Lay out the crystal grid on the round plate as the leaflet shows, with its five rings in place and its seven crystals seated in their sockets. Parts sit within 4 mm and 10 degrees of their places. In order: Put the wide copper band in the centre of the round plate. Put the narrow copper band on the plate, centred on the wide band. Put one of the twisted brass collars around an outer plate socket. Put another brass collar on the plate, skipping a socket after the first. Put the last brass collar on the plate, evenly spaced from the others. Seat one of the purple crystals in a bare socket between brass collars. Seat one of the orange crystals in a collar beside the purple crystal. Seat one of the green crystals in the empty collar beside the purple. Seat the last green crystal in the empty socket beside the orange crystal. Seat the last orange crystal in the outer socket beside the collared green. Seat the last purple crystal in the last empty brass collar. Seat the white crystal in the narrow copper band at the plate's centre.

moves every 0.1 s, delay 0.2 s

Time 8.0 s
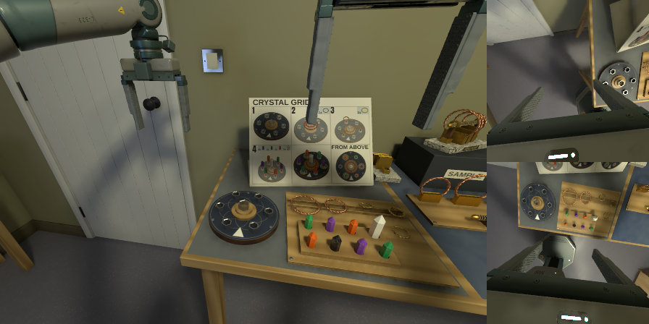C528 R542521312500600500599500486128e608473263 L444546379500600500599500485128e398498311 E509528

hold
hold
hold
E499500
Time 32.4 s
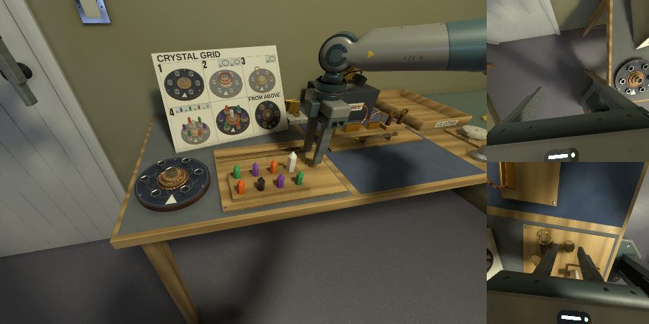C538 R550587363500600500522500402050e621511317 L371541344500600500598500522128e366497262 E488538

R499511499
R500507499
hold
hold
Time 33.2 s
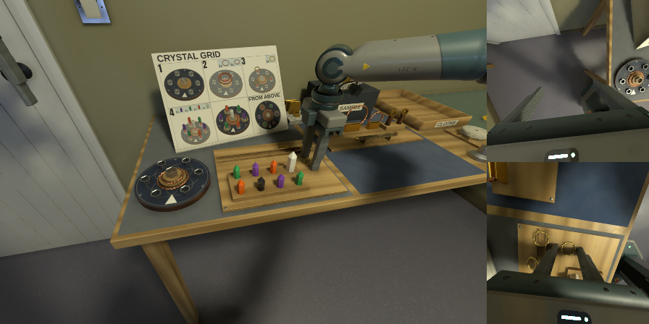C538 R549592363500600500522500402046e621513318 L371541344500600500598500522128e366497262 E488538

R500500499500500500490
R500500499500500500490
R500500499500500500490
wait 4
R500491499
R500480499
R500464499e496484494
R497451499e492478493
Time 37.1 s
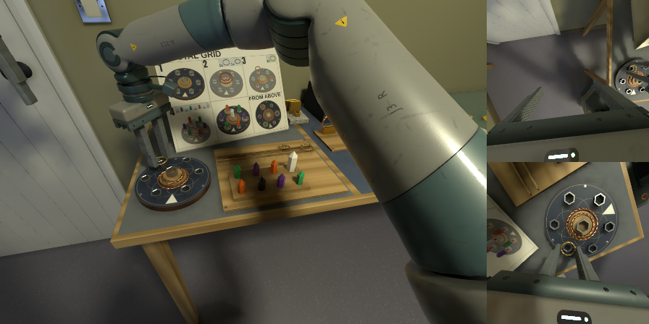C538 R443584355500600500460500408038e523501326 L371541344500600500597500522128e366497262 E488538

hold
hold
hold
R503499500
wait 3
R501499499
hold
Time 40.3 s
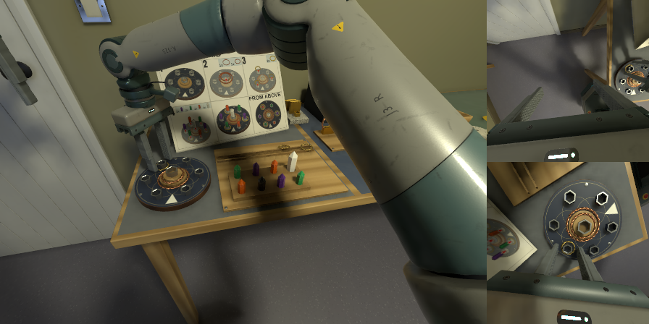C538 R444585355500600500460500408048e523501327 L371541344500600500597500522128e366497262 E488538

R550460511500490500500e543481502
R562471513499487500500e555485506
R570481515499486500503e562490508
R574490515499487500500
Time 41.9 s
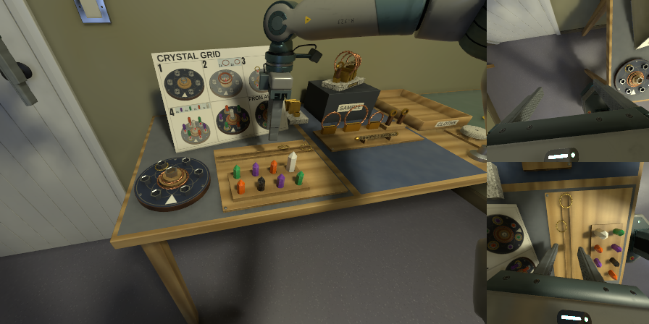C538 R530575376499600500506500400051e597501326 L371541344500600500598500522128e366497262 E488538

R566521514500486500500e540526492
R549523510500488500500
R530522506
R514516502500496499500
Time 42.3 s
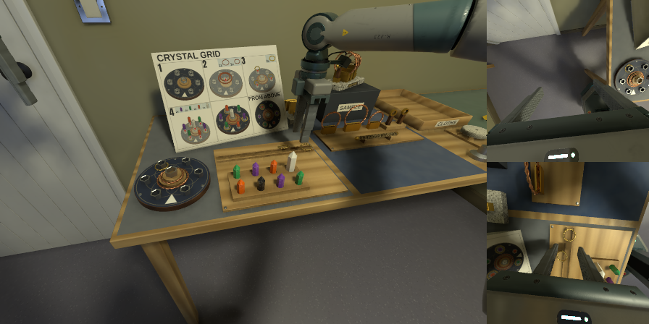C538 R549582380499600500520500402051e612509323 L371541344500600500598500522128e366497262 E488538

hold
hold
hold
hold
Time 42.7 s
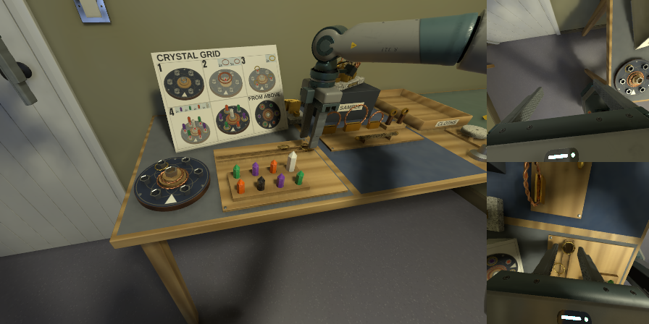C538 R551585381500600500522500403051e614511323 L371541344500600500598500522128e366497262 E488538

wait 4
R499500499
hold
hold
R500499499
hold
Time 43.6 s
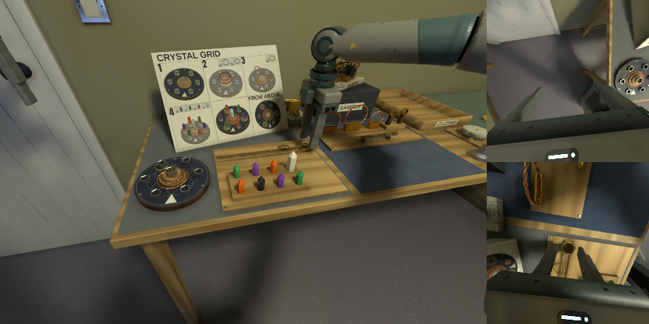C538 R551585381500600500522500403051e614511323 L371541344500600500598500522128e366497262 E488538

hold
R499503498
R498507497
R498511497
R499512498
R500509498
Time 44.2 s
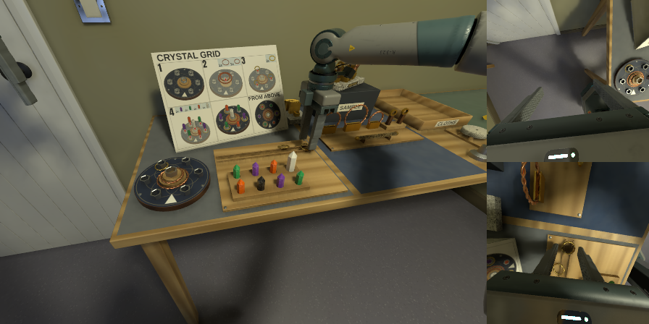C538 R551587380500600500522500403051e614512323 L371541344500600500598500522128e366497262 E488538

R500505499
hold
R500500499
R500499499501500500460
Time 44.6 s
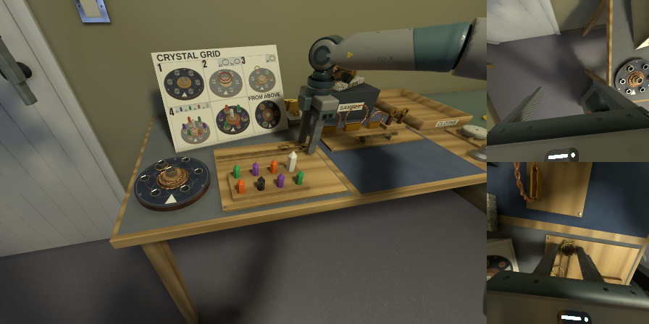C538 R550590380500600500522500403051e614513324 L371541344500600500598500522128e366497262 E488538

R500499499501500500460
R500499499500500500462
hold
hold
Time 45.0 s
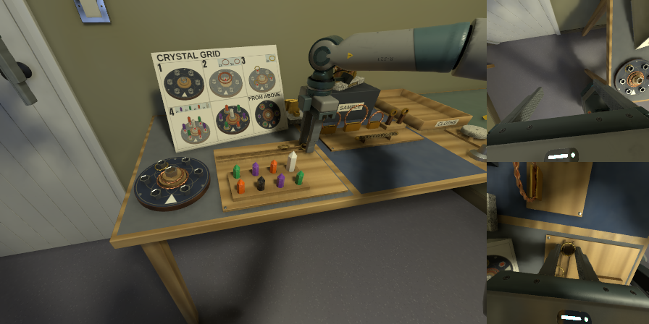C538 R550590380500600500522500403038e614513324 L371541344500600500598500522128e366497262 E488538

hold
R501491499
R499481498
R491467495501499500500e491484498
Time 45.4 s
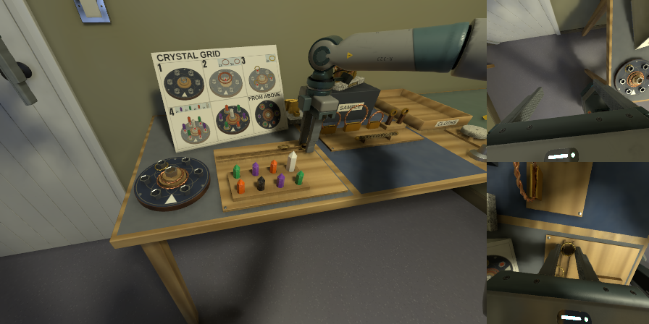C538 R550589380500600500522500403038e614513324 L371541344500600500598500522128e366497262 E488538

R480459490500498500500e485478498
R463459484500494500500e476476502
R449466478500491500500e468477506
R438478474500490500500e462480510
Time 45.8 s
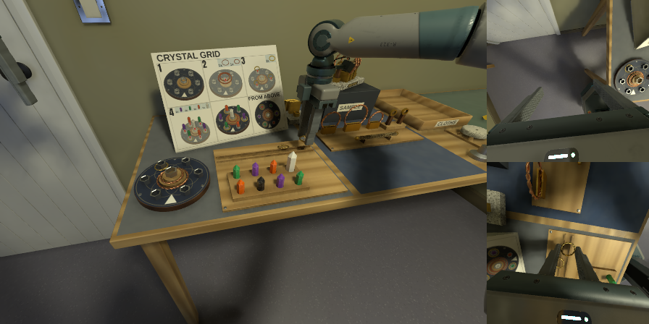C538 R545579378500600500524500403038e610507323 L371541344500600500598500522128e366497262 E488538

R433487471500490500500e458483512
R432495470500490500500e455486513
R431499469500490501500e453489514
R431502470500490501500e450491513
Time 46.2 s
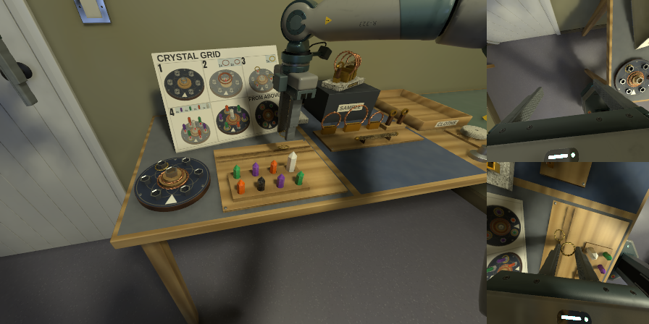C538 R525573369501600500535500406038e598501326 L371541344500600500597500522128e366497262 E488538

R431503470500491501500e448493513
R431505470499491501500e445494512
R431506470500492501500
R431508470500492501500
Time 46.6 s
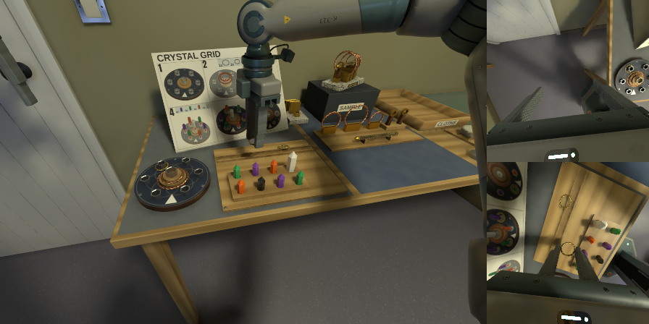C538 R503574360501600500545500411038e582497329 L371541344500600500598500522128e366497262 E488538

R433510470500491501500
R438515472500490501500
R446519476500489501500e448509507
R461521483e462509505
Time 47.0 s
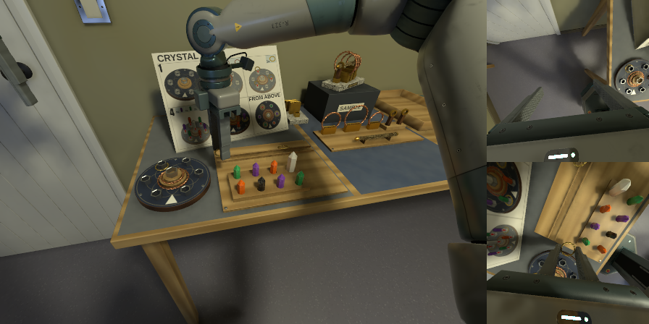C538 R481578350500600500553500415038e563497332 L371541344500600500597500522128e366497262 E488538

R477520489
R491515495
hold
hold
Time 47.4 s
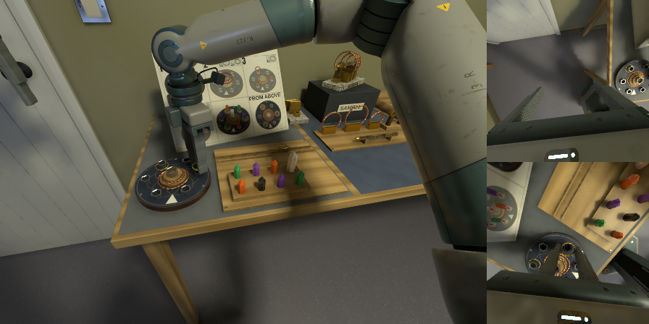C538 R471584346500600500559500419038e554499333 L371541344500600500597500522128e366497262 E488538

R501500499
hold
hold
hold
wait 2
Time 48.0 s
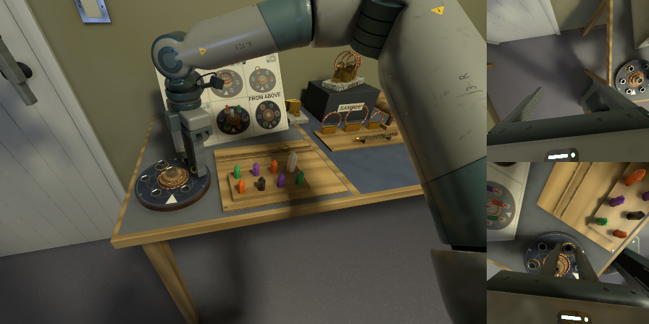C538 R471585346500600500559500419038e554500333 L371541344500600500598500522128e366497262 E488538

R502499500
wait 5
R501504499
R501508498500499500500
R501512498
R501512499
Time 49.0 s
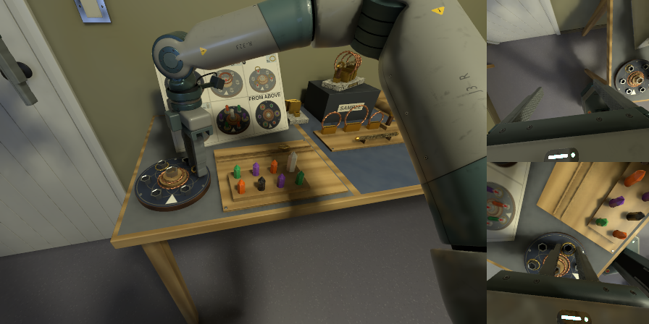C538 R471586346500600500559500419038e554500334 L371541344500600500598500522128e366497262 E488538

R501509499500500500500
R501505499
R501502499
hold
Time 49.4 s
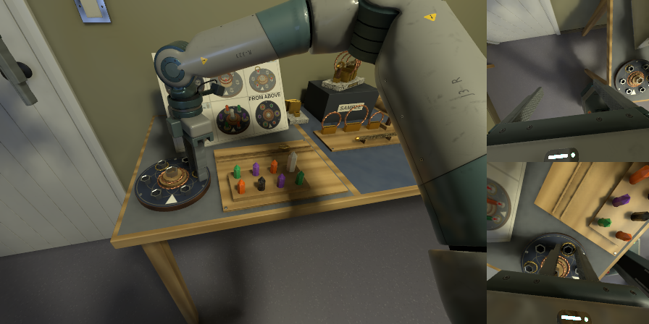C538 R471589346500600500560500420038e553502334 L371541344500600500598500522128e366497262 E488538

hold
R501500500500500500510
hold
hold
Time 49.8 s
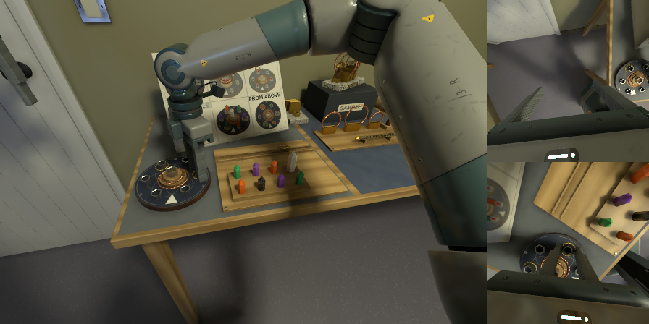C538 R471590346500600500560500420047e553502335 L371541344500600500598500522128e366497262 E488538

hold
R502498499
R502491499
R503482500
R508471504500499500500
R514466507499496500500
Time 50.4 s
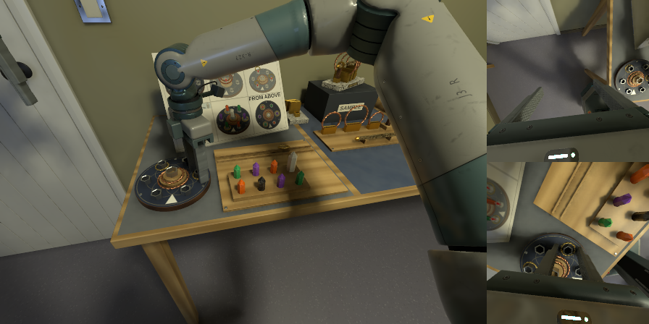C538 R471589346500600500560500420048e554501334 L371541344500600500598500522128e366497262 E488538

R521469511496490499500
R526476513494483499500e518506504
R532484517492479499500e520513507
R537490519491477500503e523517509
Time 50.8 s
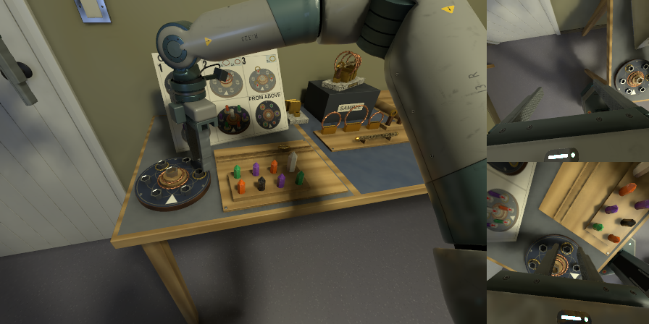C538 R475579349501600498564498424048e559500334 L371541344500600500598500522128e366497262 E488538

R544496523491476500500e527521510
R548499526491476501500
R550503527491476501500
R550505528491476501500
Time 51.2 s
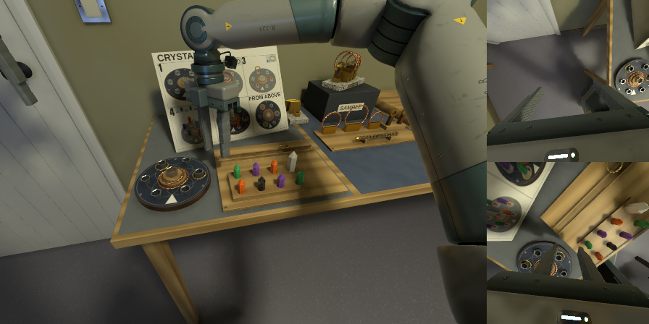C538 R487576355503599489582492443051e568506336 L371541344500600500598500522128e366497262 E488538

R548507527491476502500
R548507527491476502500e518524507
R552508529491477503500e517522506
R556509531491479503500
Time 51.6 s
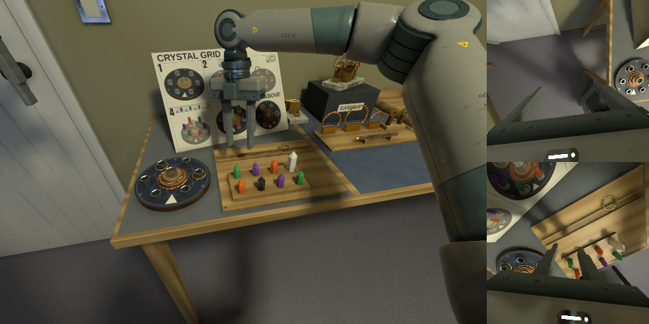C538 R504578365505597478595489471051e576514339 L371541344500600500598500522128e366497262 E488538

R557510532491479504500
R555511530491478504500e508519505
R547511525490477505500e500513504
R539510520491477505500e495512505
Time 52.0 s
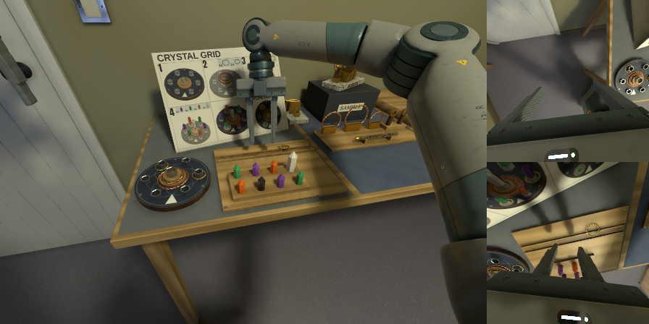C538 R519581375507595471599490492051e581521341 L371541344500600500598500522128e366497262 E488538

R527509513492480505500e492512506
R517508508494485504500
R509506503496491503500
R504504501
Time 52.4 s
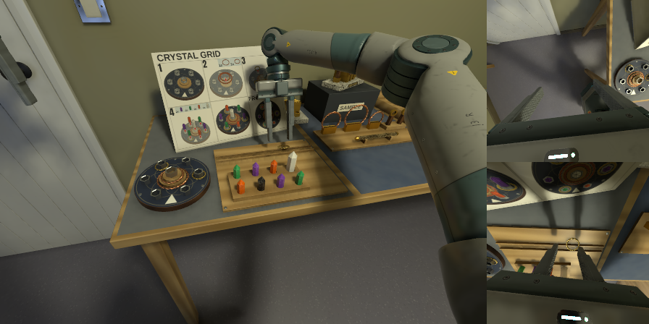C538 R531584381509592463599497517051e580524342 L371541344500600500598500522128e366497262 E488538

hold
hold
hold
hold
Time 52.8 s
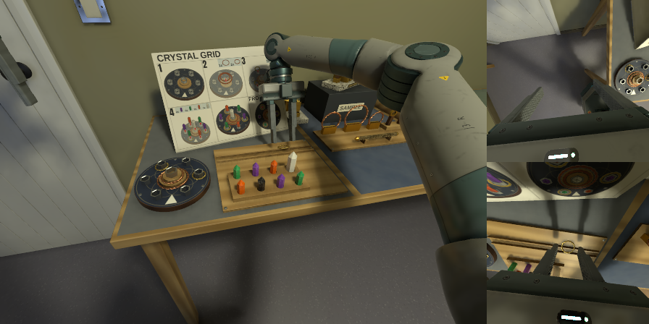C538 R532586382510592461598499522051e580525342 L371541344500600500597500522128e366497262 E488538

hold
hold
hold
R500499498
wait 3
R501504498502500500500
R502507496503500501500
R502510495503500501500
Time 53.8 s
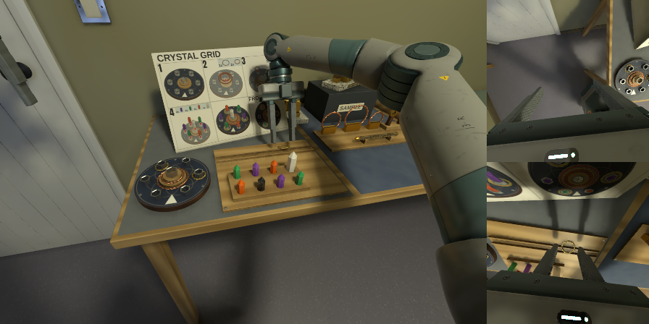C538 R532586382510592461598499522051e580525342 L371541344500600500598500522128e366497262 E488538

R502511494
R501508495
R501505497
hold
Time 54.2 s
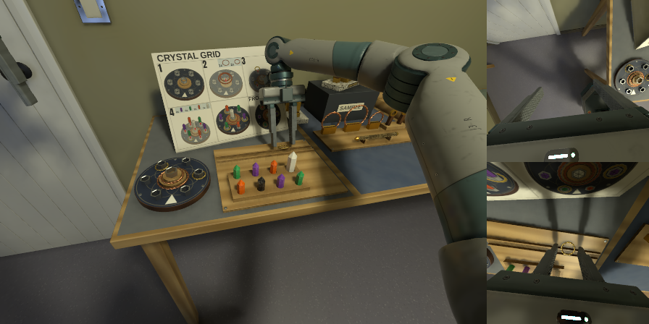C538 R532589381509593464598499522051e584526342 L371541344500600500598500522128e366497262 E488538

hold
R501500499500500500460
R501500499500500500460
R501500499500500500462
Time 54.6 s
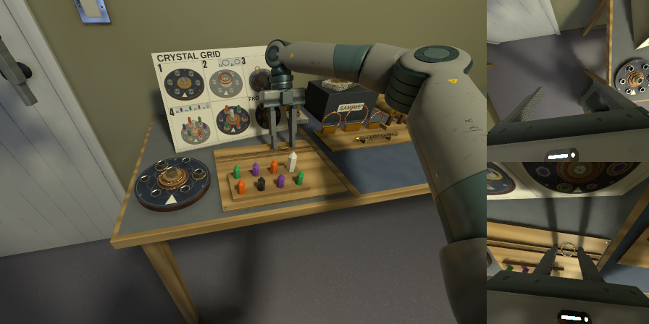C538 R533590380509593464598499522048e584527342 L371541344500600500598500522128e366497262 E488538

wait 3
R500491499
R500481498
R499466498
R496457496501500500500
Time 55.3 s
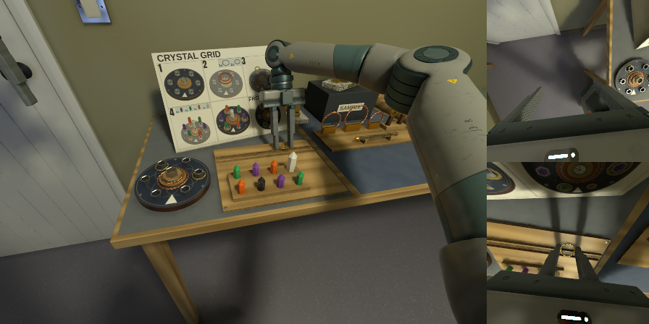C538 R533588380509593463598499522038e584526341 L371541344500600500598500522128e366497262 E488538

R483459488503503499500e490477494
R468469478505506499500e490476494
R453481468507508498500e488478494
R444490462508509499500e485481496
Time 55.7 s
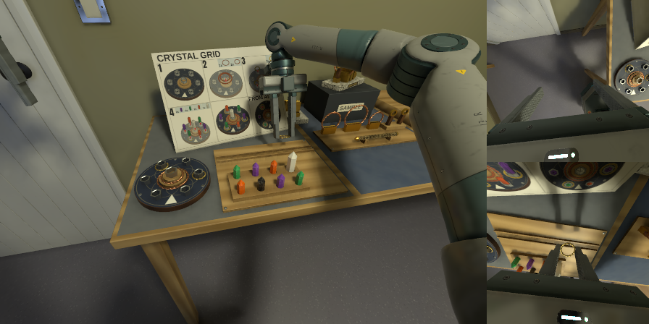C538 R530577379509593465598499521038e582519340 L371541344500600500598500522128e366497262 E488538

R439496459508510499500e481483497
R438499458508511500500e477482497
R437500458508511500500
R437500458508511500500
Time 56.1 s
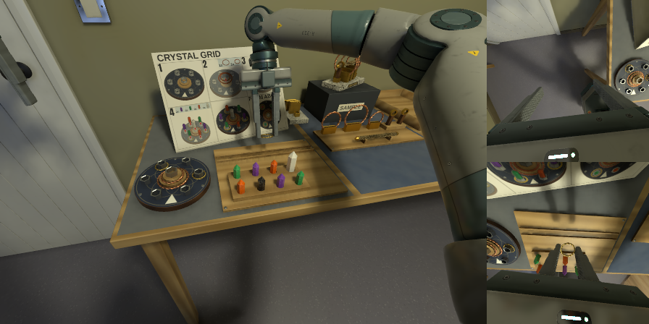C538 R510574365508596474599495509038e577512338 L371541344500600500598500522128e366497262 E488538

R437500458508511500500
R437500458508511501500e459482495
R437500458509512501500e457480492
R437499459509512502500e454480490
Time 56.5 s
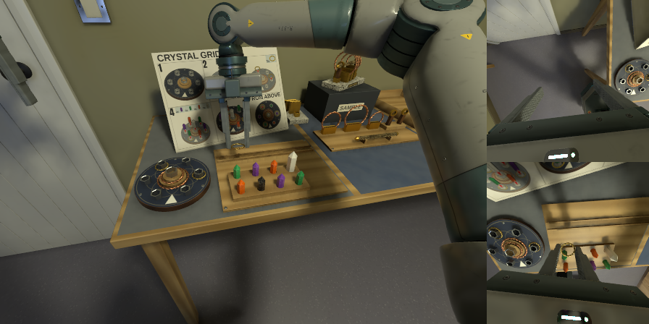C538 R492574354506598481600494498038e567506336 L371541344500600500598500522128e366497262 E488538

R438499459508511502500e451481488
R438500459508511502500e448482486
R439503459508511502500e446483484
R442507460508511502500e446487483
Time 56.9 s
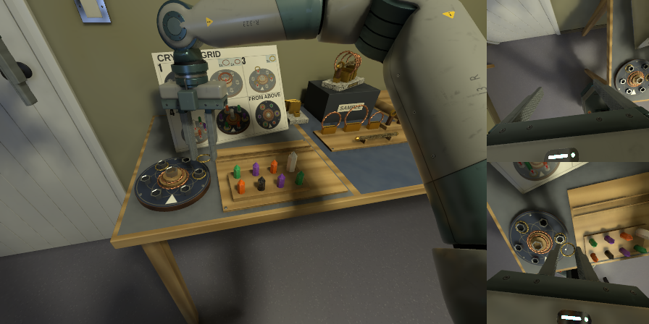C538 R472574341503599490599495485038e551499332 L371541344500600500597500522128e366497262 E488538

R452514467506509502500e453493486
R465521476504507502500
R480524486
R491523493501502501500
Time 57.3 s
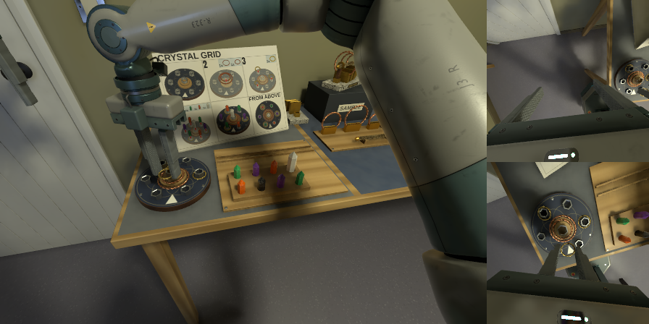C538 R453578328501600499596499472038e536495327 L371541344500600500597500522128e366497262 E488538

R497516496
R499509498
hold
R501501499
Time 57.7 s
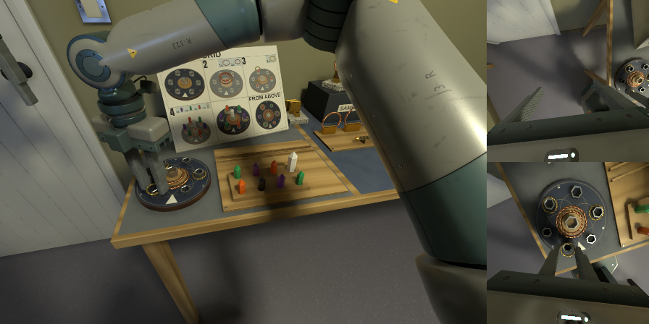C538 R450584326500600500596500470038e533497327 L371541344500600500598500522128e366497262 E488538

hold
hold
hold
hold
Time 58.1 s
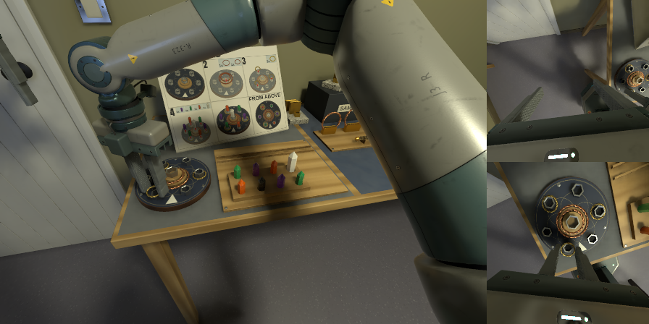C538 R450585326500600500596500471038e533497328 L371541344500600500598500522128e366497262 E488538

hold
hold
R502499499
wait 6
R501503500
R501507500
R501511500
R501512500
R501509500
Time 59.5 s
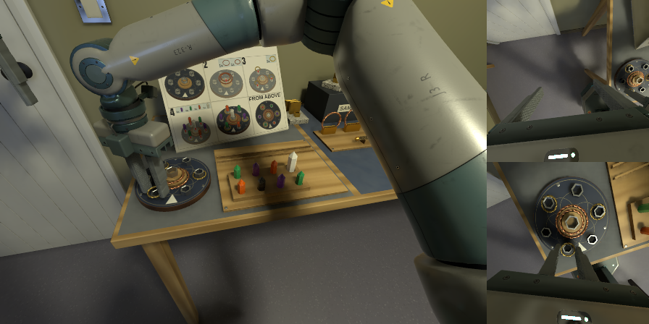C538 R450586326500600500596500471038e532498328 L371541344500600500598500522128e366497262 E488538

R501506500
hold
hold
hold
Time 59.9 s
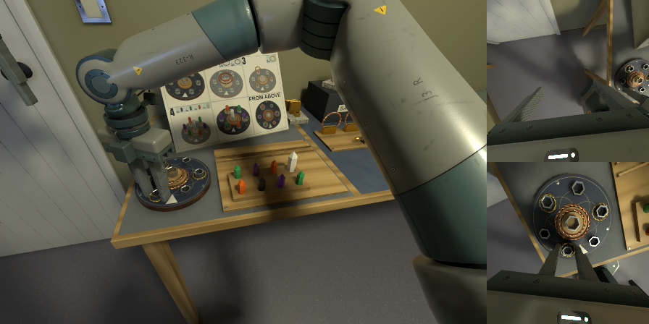C538 R450589327500600500596500471038e532500329 L371541344500600500598500522128e366497262 E488538

R501499499501500500510
hold
R501498499
R501491499
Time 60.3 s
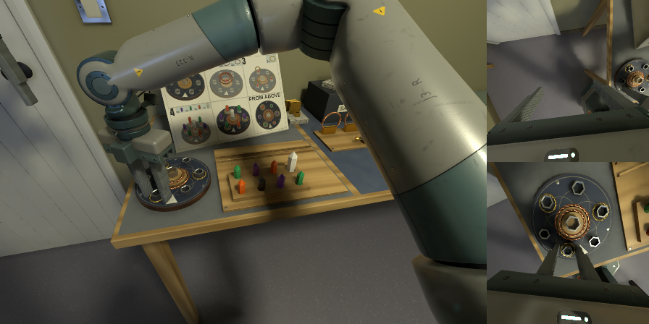C538 R450590327500600500596500471048e532499329 L371541344500600500598500522128e366497262 E488538

R503482500
R510469502500502501500
R519460505500504501500e522482494
R534460511500510500500e535479494
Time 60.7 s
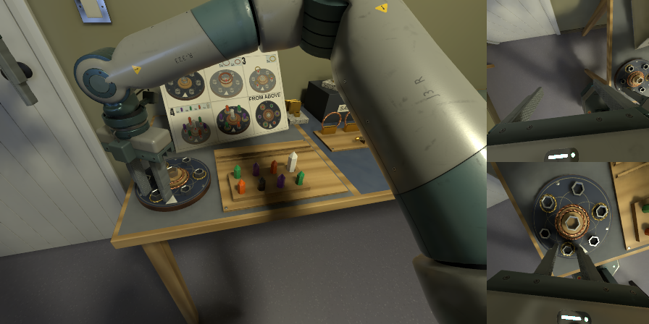C538 R450587327501600500596500471048e533497328 L371541344500600500597500522128e366497262 E488538

R547466515500517500482e545480494
R559477519500521500500e555484497
R566486520500522500500e561489498
R570493522499521500500e563493498
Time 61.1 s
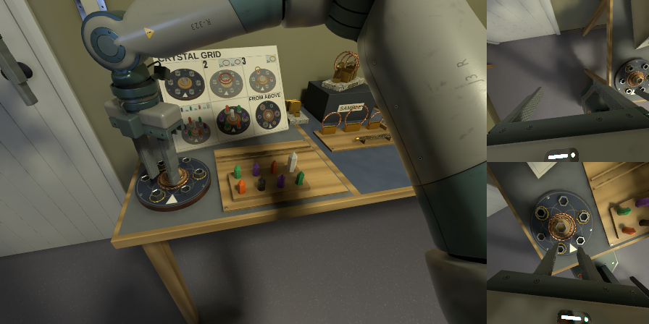C538 R461575331500600501591500459030e547490326 L371541344500600500598500522128e366497262 E488538

R571497522499521500500
R571499522500520499500
R571501522500519499500
R569504521500519499500e557506493
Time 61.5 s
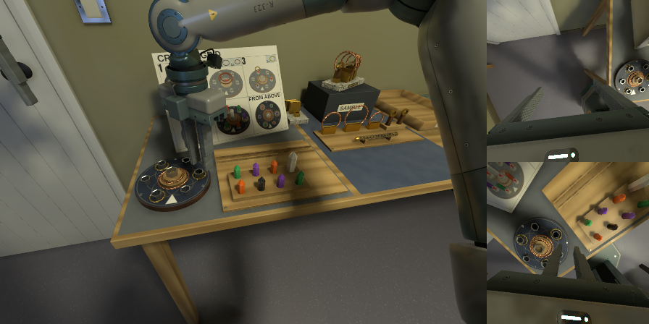C538 R482573338499600500579501439030e568488325 L371541344500600500598500522128e366497262 E488538

R564508520500520500500e552507492
R548511514500517500500
R531512509500513499500
R515510504
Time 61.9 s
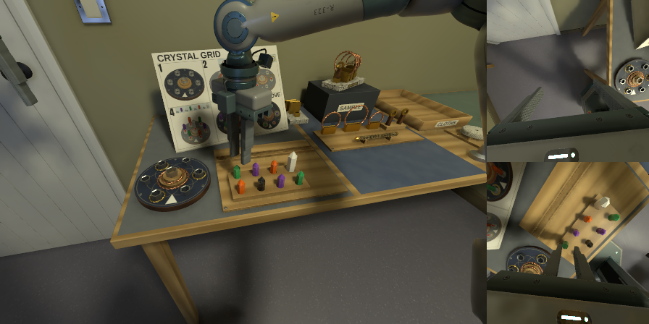C538 R503574345499600500564501423030e586490323 L371541344500600500598500522128e366497262 E488538

R506506502
R502503500500501500500
hold
hold
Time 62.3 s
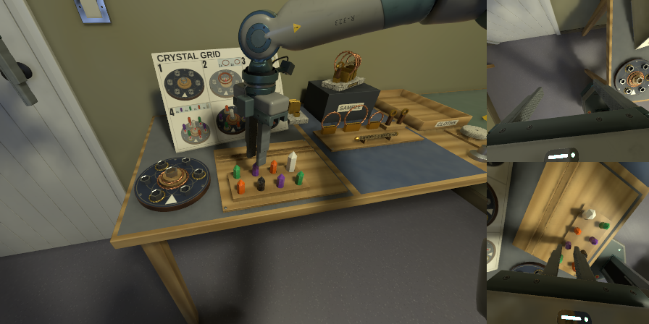C538 R509577347500600500557500418030e588491323 L371541344500600500597500522128e366497262 E488538

hold
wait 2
R501503499
R500508498
R500515498
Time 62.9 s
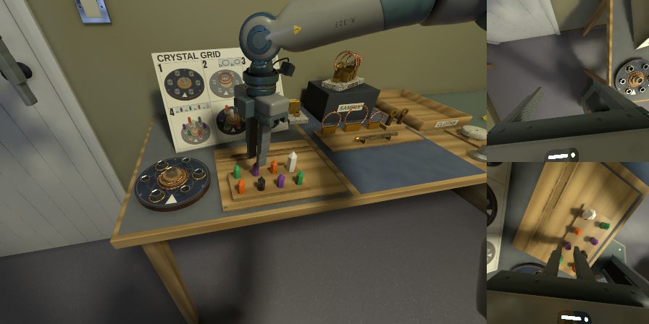C538 R509578347500600500557500418030e589492323 L371541344500600500598500522128e366497262 E488538

R500519498
R501519498
R501515499
R501510499
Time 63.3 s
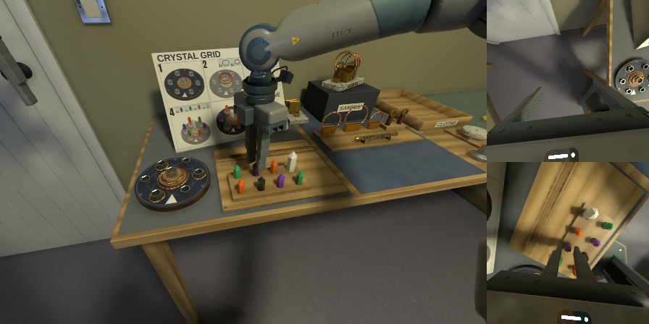C538 R509583347500600500557500418030e588494325 L371541344500600500598500522128e366497262 E488538

hold
R501502499
hold
R501500499500500500470
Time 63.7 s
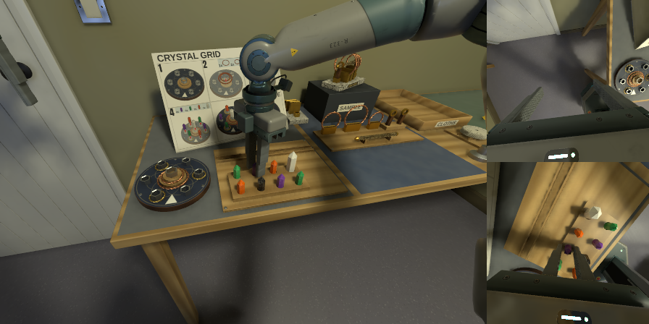C538 R509586347500600500557500418030e588495326 L371541344500600500598500522128e366497262 E488538

hold
hold
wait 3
R500491499e498495497
R500480499
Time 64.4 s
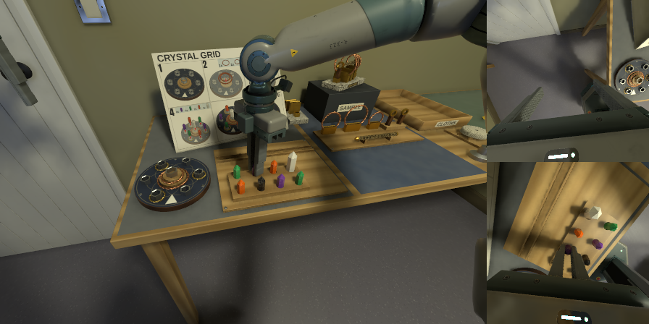C538 R509586347500600500557500418015e588495326 L371541344500600500598500522128e366497262 E488538

R499463499
R496452499
R482450498500499500500e484481490
R466456495500498500500e467481495
